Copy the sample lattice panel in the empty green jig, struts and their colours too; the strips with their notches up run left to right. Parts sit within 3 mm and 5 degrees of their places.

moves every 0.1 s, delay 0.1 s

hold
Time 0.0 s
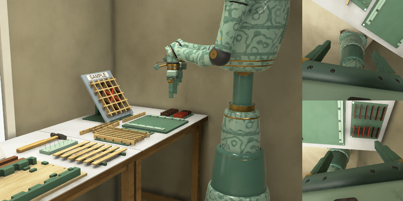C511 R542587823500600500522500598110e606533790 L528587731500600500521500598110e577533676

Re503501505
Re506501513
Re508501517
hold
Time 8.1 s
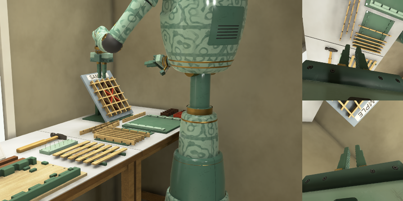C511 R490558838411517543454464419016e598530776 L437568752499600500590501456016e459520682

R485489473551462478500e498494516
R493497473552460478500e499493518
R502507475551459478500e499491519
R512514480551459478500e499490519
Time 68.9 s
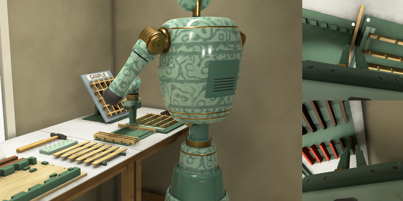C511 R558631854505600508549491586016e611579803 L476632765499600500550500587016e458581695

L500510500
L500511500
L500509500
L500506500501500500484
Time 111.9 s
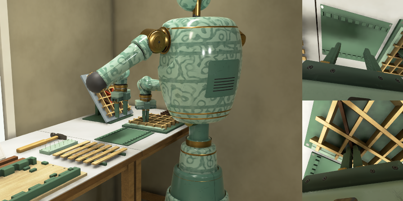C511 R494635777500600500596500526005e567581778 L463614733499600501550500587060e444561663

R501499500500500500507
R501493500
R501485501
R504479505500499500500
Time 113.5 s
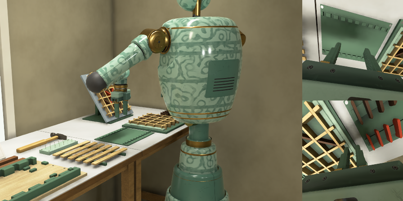C511 R534626822500600500570500572016e603579803 L463614733500600501550500587060e444560663

R536500540501487500500
R533503538500487500500e522493507
R531506535500488500500e517495505
R523510525500491500500
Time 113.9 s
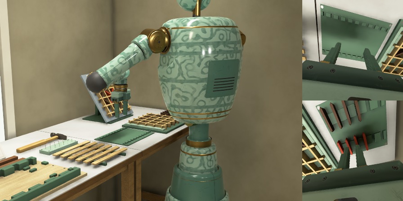C511 R548628839500600499555501584016e613576806 L463614733500600501550500587060e444561663

R514512515501495499500
R506508506501498499500
hold
R500500500
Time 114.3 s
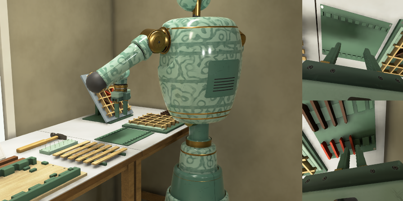C511 R552631843501600500551500586016e614576807 L463614733499600501550500587060e444561663

hold
R500500500
R500503500
R500507500
R500511500
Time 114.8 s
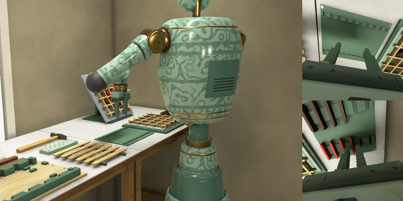C511 R552632843501600500551500586016e614576806 L463614733499600501550500587060e444561663

R500512499
R500509499
R500506499500500501484
R500503500
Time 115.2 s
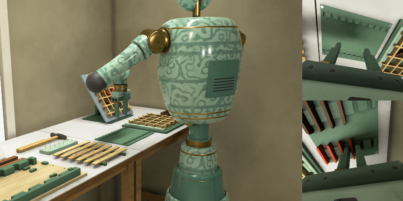C511 R552637843500600500551500586005e614577805 L463614733499600501550500587060e444561663

R500502500
R500501500
R500500500
R500494500500500500500
R499486499
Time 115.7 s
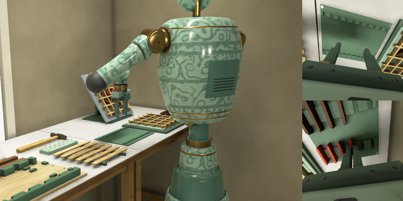C511 R552637843500600500551500586005e614577805 L463614733500600500550500587060e444561663

R495477494500503500500
R488473488500506500500
R477478477500511500500
R467488468499516500500
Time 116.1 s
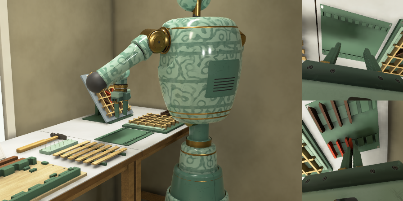C511 R546626838500600501559500581005e612576806 L463614733499600500550500587060e444561663

R463495464499518499500
R462498463500519500500e469509488
R463499463500518500500e469509485
R463500463499518500500
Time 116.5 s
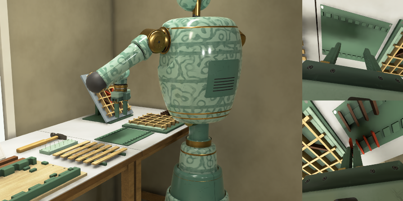C511 R530625822500600500578500562005e599579802 L463614733499600500550500587060e444560663

R462500464500519500500
R462500464500519501500
R464500464500518501500
R467502467500516500500
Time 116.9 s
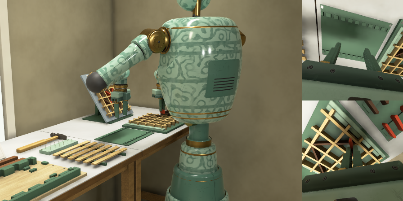C511 R516625808500600500591500541005e588581797 L463614733499600500550500587060e444560663

R475506476500512500500
R486509486500507501500
R495507493500503501500
hold
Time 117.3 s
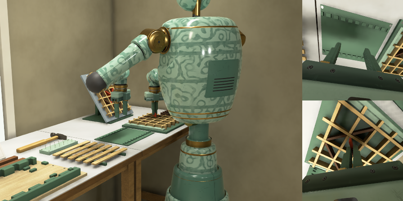C511 R506628799500600500596500526005e578581791 L463614733499600501550500587060e444560663

hold
hold
R500501501
R500503501
R500506500500501500500
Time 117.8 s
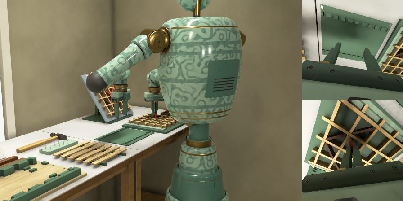C511 R506629799500600500596500526005e578581790 L463614733499600501550500587060e444560663

R500509500
R500511500
R501512500
R501509500
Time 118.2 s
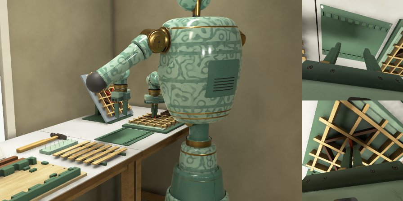C511 R506633799501600500597499526005e578582790 L463614733499600501550500587060e444560663

R500506500
hold
hold
hold
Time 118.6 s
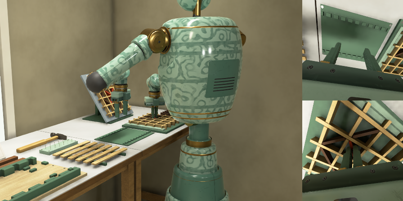C511 R506635799501600500597499526005e578582789 L463614733499600501550500587060e444560663

R500501500500500500510
R500500500500500500507
R500494500
R501485500500499500500
R504479505500497500500
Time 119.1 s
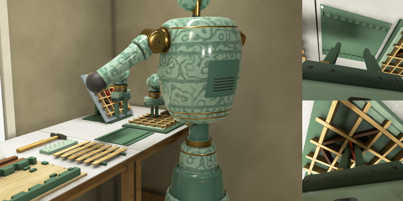C511 R506633799501600500597499526012e578582790 L463614733500600500550500587060e444560663

R507478514500494500504
R513486528500489500500
R518495540500484500500
R521499545500482500500
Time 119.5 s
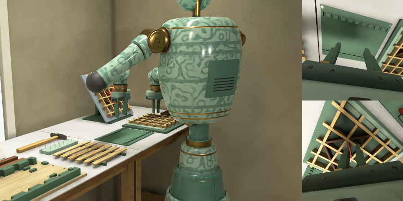C511 R511626808500600500593500538016e583579796 L463614733500600501550500587060e444560663

R522500546500482500500
R522499547500481500500
R522499546500481500500
R522499546500481500500
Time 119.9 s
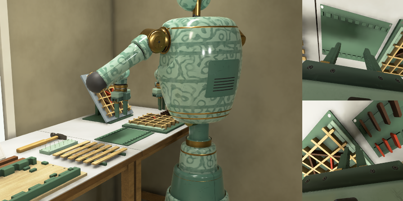C511 R519626825500600500581500559016e588576803 L463614733500600501550500587060e444560663

R522500545500481500500
R521502544500482500500
R519505541501484500500
R514510529501488500500
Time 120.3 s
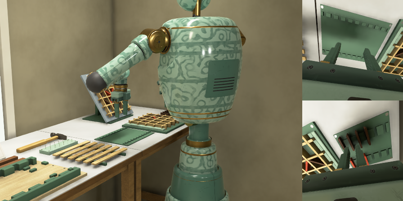C511 R529627848501600499559500581016e591569812 L463614733499600501550500587060e444560663

R509512517501493500500
R504508507
R501502502501499500500
R500500500500499500500
